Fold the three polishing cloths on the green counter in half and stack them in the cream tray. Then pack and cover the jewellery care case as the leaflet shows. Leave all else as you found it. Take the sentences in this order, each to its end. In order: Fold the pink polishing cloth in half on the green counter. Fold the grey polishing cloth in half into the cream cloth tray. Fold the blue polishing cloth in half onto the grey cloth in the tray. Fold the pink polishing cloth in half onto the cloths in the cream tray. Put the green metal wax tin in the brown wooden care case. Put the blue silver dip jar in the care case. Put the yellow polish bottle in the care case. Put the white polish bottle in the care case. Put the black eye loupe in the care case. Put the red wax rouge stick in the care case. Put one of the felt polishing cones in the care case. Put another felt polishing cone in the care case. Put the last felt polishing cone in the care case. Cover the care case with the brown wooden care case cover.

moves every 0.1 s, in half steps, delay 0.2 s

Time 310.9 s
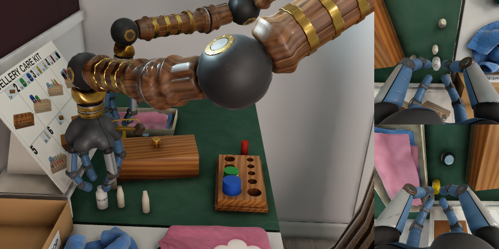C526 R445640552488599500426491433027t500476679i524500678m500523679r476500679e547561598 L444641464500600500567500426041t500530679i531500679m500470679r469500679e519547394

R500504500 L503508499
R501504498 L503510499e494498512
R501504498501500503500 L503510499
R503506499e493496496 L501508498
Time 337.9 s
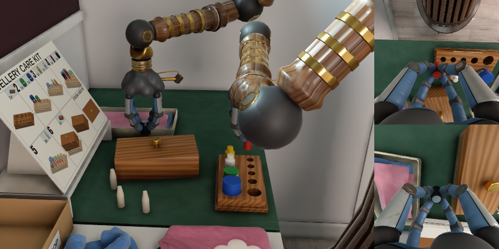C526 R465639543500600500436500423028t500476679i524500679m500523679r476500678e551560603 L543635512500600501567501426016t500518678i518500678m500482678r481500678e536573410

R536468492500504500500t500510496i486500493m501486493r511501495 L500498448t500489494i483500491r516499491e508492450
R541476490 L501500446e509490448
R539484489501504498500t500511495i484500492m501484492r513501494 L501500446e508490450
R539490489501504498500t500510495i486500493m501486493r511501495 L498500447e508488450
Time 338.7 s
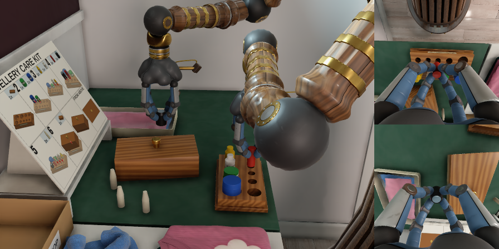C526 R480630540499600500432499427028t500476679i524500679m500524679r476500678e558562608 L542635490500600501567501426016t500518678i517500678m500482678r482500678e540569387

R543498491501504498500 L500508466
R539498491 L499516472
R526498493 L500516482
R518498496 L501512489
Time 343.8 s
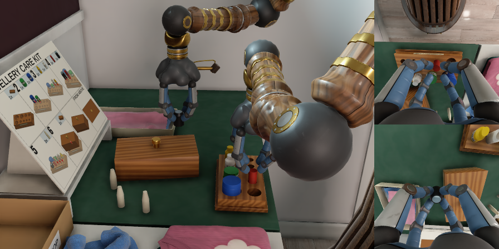C526 R492629537500600500430500428028t500476678i524500679m500524679r476500679e566566610 L542637479500600500567500426031t500525679i525500679m500474678r472500679e543566375

R505498496500502500500t499509496i486501493 L436490454
R509498491t499509495 L426492448500498500500e493462461
R516498481t499509495 L418494449e491462466
R526498471500502500500t499509496 L416494457500496500500e492470476
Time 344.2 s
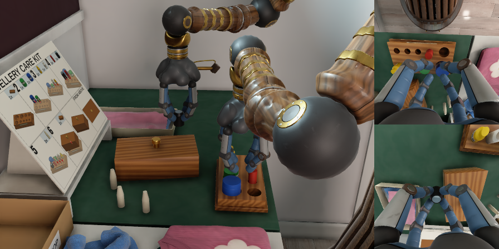C526 R492629537500600500430500429028t500476679i524500679m500524679r476500679e566566610 L532634473501600501568500427031t500525679i525500679m500474678r474500679e543561369

R534498461500504500500t499509496 L422496469e491478486
R540498453500504500500t499509496 L428498479499496502500e486482497
R544500449500504500500t499509496 L431500485
R543500448t499509496e498516479 L429504488501496503500
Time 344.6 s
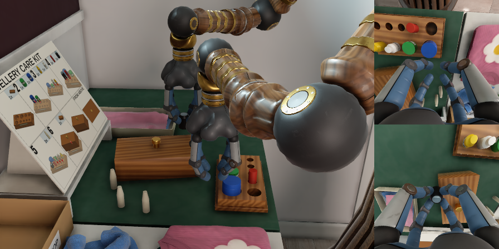C526 R497629531500600500428500430028t500476679i524501679m500524679r476501679e567569608 L513633463501600500570500428031t500525679i525500679m500474678r474500679e541554363

R540500449498504499500t499509496e493512478 L429506490502496501500
R541498447498504499500t499509496e480498487 L428506492500496500500
R541498447500504500500t499510495i485500492m501485492r510501495e472490490 L429508495499494502500
R540498449t499511494i483500491m501483491r512501494e479500480 L428512496499494502500
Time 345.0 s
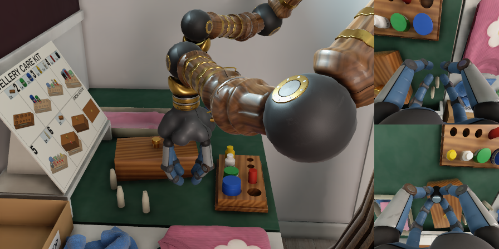C526 R506629520500600500426500432028t500476679i524501679m500524679r475501679e567573603 L497634460501600501572500430031t500525679i525500679m500474678r474500679e538551365

R540500449498504499500t499512493i482500490m501481490r514501493e488512471 L431514498501496503500
R541500447498504499500t499513494i481500490e475500478 L437512499501496503500
R542498445500504500500t499512494e466490478 L453510500501496503500
R539498446500504500500t498512494e475500469 L468506501499496502500
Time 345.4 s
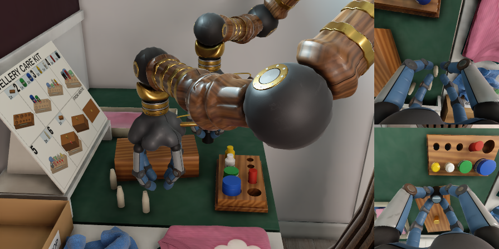C526 R515629508500600500424500435028t500476678i523501678m500524679r476501678e563573599 L481637459501600500574499433031t500525679i525500679m500474678r474500679e532550370

R538500443t498512494e474502467 L484502501
R538500443498504499500t498511495i484500492m501484492r512501495e463492467
R539500441498506499500t499509496i487500494m501486494r509501496e468498461
R537500441t499510495i485500492m501484492r511501495
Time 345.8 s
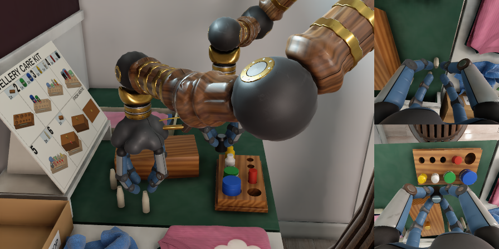C526 R523629496500600500423500436028t500476679i523501678m500524679r476501678e557572593 L472639459501600500576499435031t500525679i525500679m500474678r474500679e529549374

R537500441500504500500t499511494i484500491m501483491r512501494e478508451
R537502442500504500500t499509495i486500493m501485492r510501495e463492454
R535504446499504502500t499509495m501484492e471496456
R533506449t499510495i484500492m501483491r512501494e487508455
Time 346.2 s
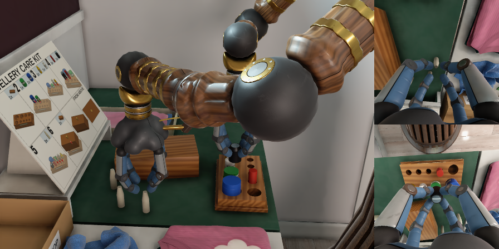C526 R531629482500600500420500440028t500476679i523501678m499524679r475501679e551573583 L472639459501600500576500435031t500525679i525500679m500474678r474500679e529549374

R531512453t499512494i482500491m501481490r514501493
R529522457498500499500t499512494
R521532468t499509496i487500494m501485493r509501496
R511540488t499509496m501486493
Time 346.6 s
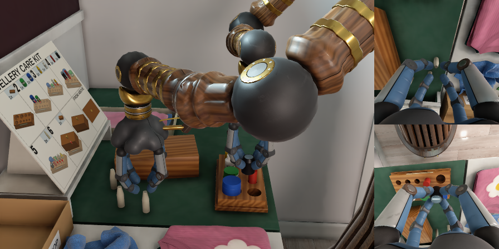C526 R538631471500600500419500441028t500476678i523501678m499524679r476501679e547574573 L472639459501600500576500435031t500525679i525500679m500474678r474500679e529549374

R504536500t499510495i485500492m501484491r511502494
R501526503t499511495i483500491m501482491r513502494
R502514501t499510495i485500492m501484492r511501495
Rt499509496i487500494m501485493r509501496
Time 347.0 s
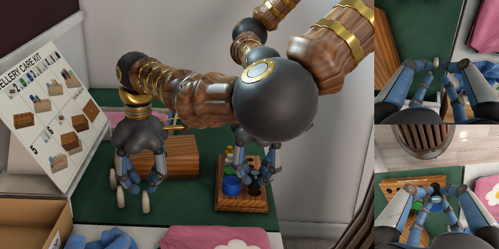C526 R541639466500600500419500441028t500476679i523501679m499524679r475501679e549577570 L472639459501600500576500435031t500525679i525500679m500474678r474500679e529549374

Rt499509496
Rt499509495i487500493
Rt499509495
Rt499509495
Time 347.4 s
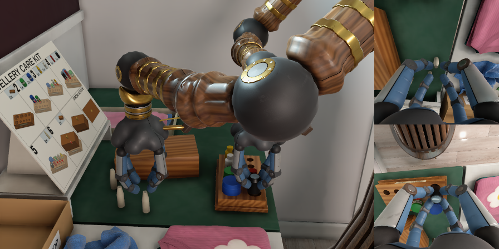C526 R541641466500600500419500441028t500476679i523501679m499524679r475501679e550577570 L472639459501600500576500435031t500525679i525500679m500474678r474500679e529549374

Rt499509496
R503500504t499509496 L503498504
R502500505t499509496 L502498505
Rt499509495
R502498501t499509495
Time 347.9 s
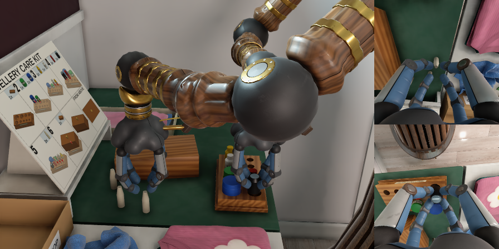C526 R541641466500600500419500441028t500476679i523501678m499524679r475501679e550577570 L472639459501600500576500435031t500525679i525500679m500474678r474500679e529549374

Rt499509495
Rt499509496
R504500505t499509496
R506502505t499508496r510502495
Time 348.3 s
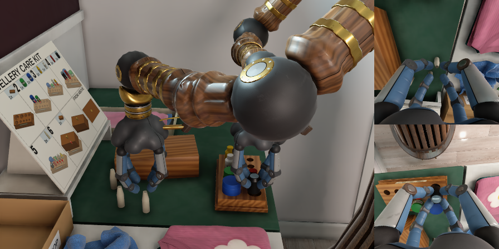C526 R541641467500600500419500441028t500476678i523501678m499524679r475501679e550577570 L472639460501600500576500435031t500525679i525500679m500474678r474500679e529549374

R504504505t499509496
R504506502t499509496
R502506501t499509496
R502506501t499509496
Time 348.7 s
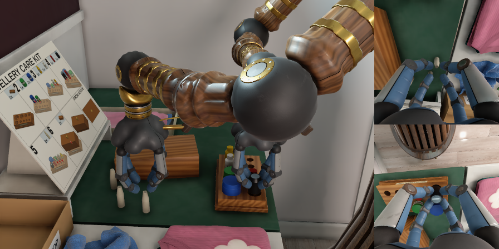C526 R541642467500600500419500441028t500476679i523501678m499524679r475501679e550578571 L472639460501600500576500435031t500525679i525500679m500474678r474500679e529549374

R502506501t499509496
R502506501t499509495
R502506501t499509495
R502506501t499509495m502485492
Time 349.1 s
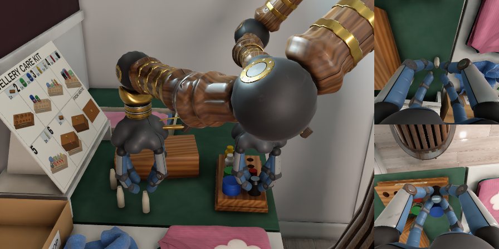C526 R541644467500600500419500441028t500476679i523501678m499524679r475501679e551578571 L472639460501600500576500435031t500525679i525500679m500474678r474500679e529549374

R502506501t499508496
R502506501t499508496
R502506501t499508496
R502506501t499509496
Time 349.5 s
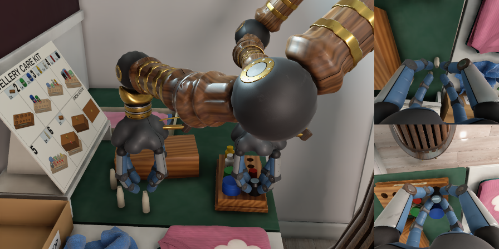C526 R541645467500600500419500441028t500476678i523501678m500524679r476501679e551578571 L472639460501600500576500435031t500525679i525500679m500474678r474500679e529549374

R502506501t499509496r509501496
R502506501t499509496
R502506501t499509496e496496500
R502506501t499509496
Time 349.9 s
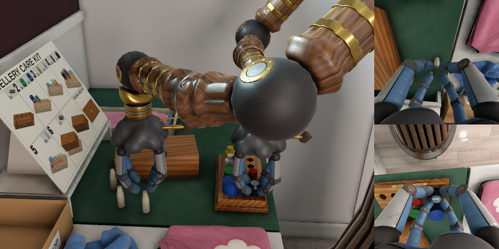C526 R541647467500600500419500441028t500476679i524501678m500524679r476501679e552579571 L472639460501600500576500435031t500525679i525500679m500474678r474500679e529549374

Rt499509496
Rt499509496
Rt499510495i486500493m501484492r510501495
Rt499510495
R502500501t499507496i489500495m501488494r508501496
Rt500502499i496500498m500496498r503500499
Rt500499500i501500500m500501500r499500500
Rt500499500i501500500m500501500r499500500
Rt500498500i502500500m500502500r498500500
Rt500498500i502500500m500502500r498500500
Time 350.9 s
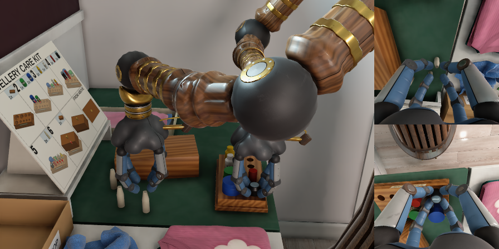C526 R541648467500600500419500441029t500475679i524500679m500524679r475500679e551578571 L472639460501600500576500435031t500525679i525500679m500474678r474500679e529549374

Rt500495500i505500500m500506500r495500500
Rt500495500m500506500r496500500
Rt500495500
Rm500502500
Rt500499500
Rt500501500
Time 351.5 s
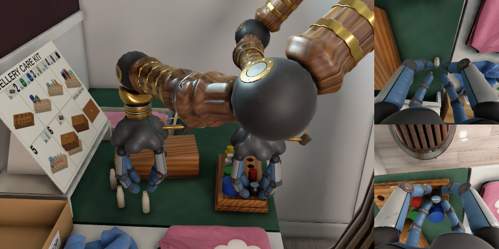C526 R541648467500600500419500441042t500469679i530500679m500531679r470500679e551578571 L472639460501600500576500435031t500525679i525500679m500474678r474500679e529549374

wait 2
R504490502
R504476502
R501458503
R501444503
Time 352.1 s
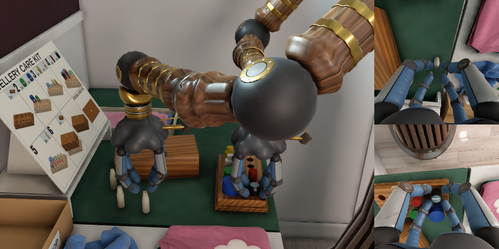C526 R542647467500600500419500441042t500469679i530500679m500531679r469500679e551578571 L472639460501600500576500435031t500525679i525500679m500474678r474500679e529549374

R499448506
R497460514502498501500
R488470537502492501500e486476531
R476476560500488500500e487468556
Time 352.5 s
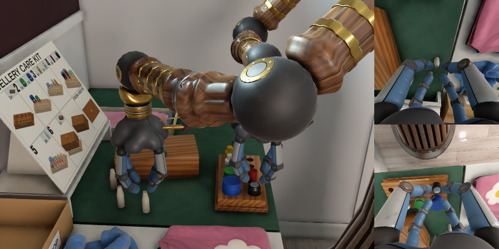C526 R541636468500600499419500441042t500469679i530500679m500531679r469500679e549577571 L472639460501600500576500435031t500525679i525500679m500474678r474500679e529549374

R469482578500484500500e493462575
R466486588501482498500e498458582
R467490586501482498500
R467492582502482501500
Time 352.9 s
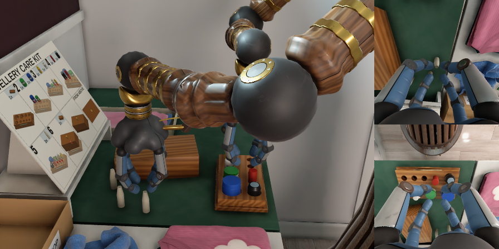C526 R535632482499600500426499433042t500469679i530500679m500531679r469500679e547571583 L472639460501600500576500435031t500525679i525500679m500474678r474500679e529549374

R470492577502482501500
R472494571501484498500
R473496569501484498500
R470496570500484500500
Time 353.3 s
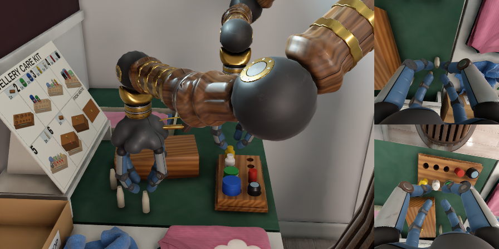C526 R528630499499600500436499423042t500469679i530500679m500531679r469500679e549561599 L472639460500600500576500435031t500525679i525500679m500474678r474500679e529549374

R470494570500484500500 L503500499
R472494571502484501500e510454550 L503504499
R471496569502484501500e509454548 L503508499
R471496569500484500500 L503510499
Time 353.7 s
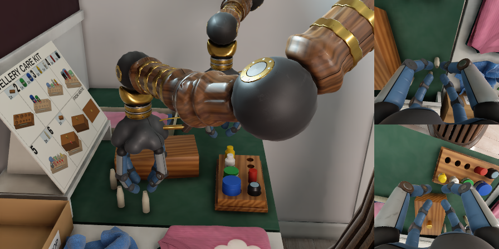C526 R521629515500600500446499416042t500469679i530500679m500531679r469500679e553553612 L472639460501600500576500435031t500525679i525500679m500474678r474500679e529549374

R470496570500484500500 L503514499
R470496570500484500500 L503516499
R471496569500484500500 L503518499
R473496569503482499500 L503516499
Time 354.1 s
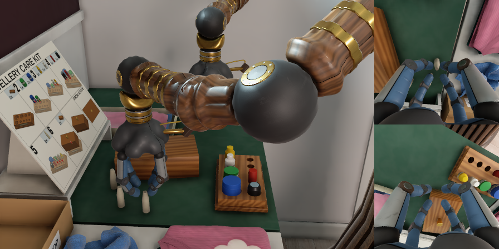C526 R514629530500600500457500410042t500469679i530500679m500531679r469500679e557543623 L473642460501600500576500435031t500525679i525500679m500474678r474500679e530551375

R470496570502482501500 L503516499
R470496570500482500500 L501516498
R470496570500482500500 L502516496
R472496567500484500500e511464522 L504516497501500503500
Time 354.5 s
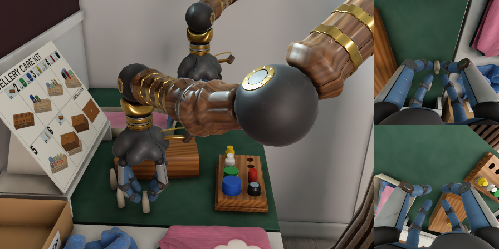C526 R507628546500600500470500405042t500469679i530500679m500531679r469500679e561535631 L473646460501600500576500435031t500525679i525500679m500474678r474500679e531553376

R475498561502486501500e507468517 L503516499
R478498552502486501500e505478512 L501512498
R483498536500490500500e503484508 L501508498
R491498522500494500500 L502504496
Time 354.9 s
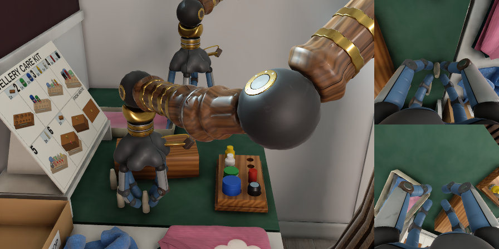C526 R502628559500600500481500402042t500469679i530500679m500531679r469500679e565527637 L473650460500600500576500435031t500525679i525500679m500474678r474500679e532554376

R498498508 L504502497
hold
hold
hold
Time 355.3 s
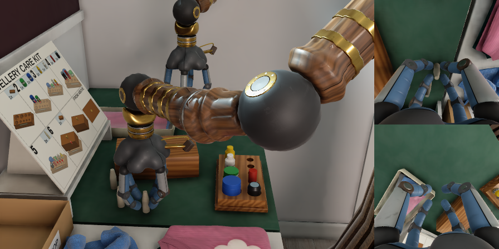C526 R499628565500600500486500401042t500469679i530500679m500531679r469500679e566525638 L473651460500600500576501435031t500525679i525500679m500474678r474500679e532555377

hold
hold
R503498495 L502498496
hold
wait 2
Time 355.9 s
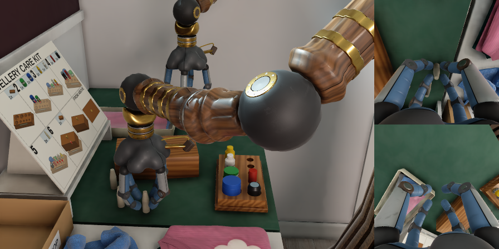C526 R499628565500600500486500401042t500469679i530500679m500531679r469500679e566525638 L473651459500600500576501435031t500525679i525500679m500474678r474500679e532555376

L501500498t500495500i495500500m500504501r506500500
hold
Lt500495500m500505500r506500500
Lt500495500i495500500m500506500r506500500
Lt500495500i495500500m500506500r506500500
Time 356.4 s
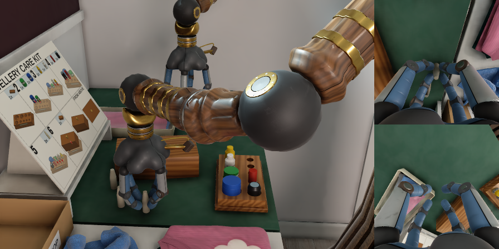C526 R499628565500600500486500401042t500469679i530500679m500531679r469500679e566525638 L473651459500600500576501435026t500522679i523500679m500476679r477500679e532555376

Lt500495500i495500500m500506500r506500499
Lt500495500i494500500m500507499r507500499
Lt500497498i495500497m500505497r505500497
Lt500493495i489499493m500511493r511500493
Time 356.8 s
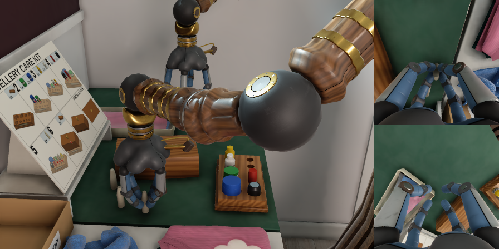C526 R499628565500600500486500401042t500469679i530500679m500531679r469500679e566525638 L473651459500600500576501435015t500517680i518500680m500482680r483500680e532555376

Lt500489492i484499489m500517489r517500489
Lr517500490
Lt500490494
hold
hold
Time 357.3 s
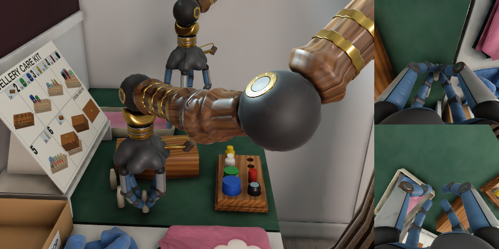C526 R499628565500600500486500401042t500469679i530500679m500531679r469500679e566525638 L473651459500600500576501435012t500515678i516500678m500483679r485500679e532555376

L504488497
L501476498
L501460498e487478495
L504448500
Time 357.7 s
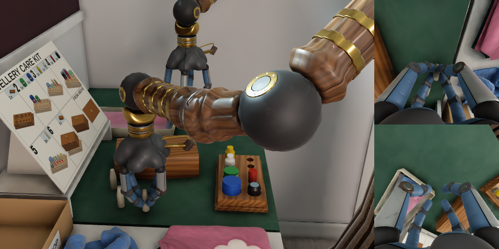C526 R499628565500600500486500401042t500469679i530500679m500531679r469500679e566525638 L473650459500600500576501435012t500515678i516500678m500483679r485500679e532555376

L510446503
L520450508500502500500
L539454520
L558460532499502497500
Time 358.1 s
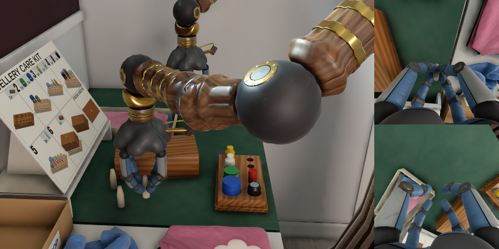C526 R499628564500600500486500401042t500469679i530500679m500531679r469500679e566525638 L474639460499600500576501435012t500515678i516500678m500483679r485500679e531550373

L570466538499504497500e494498508
L576474541e493500510
L573484542500504500500
L569492540
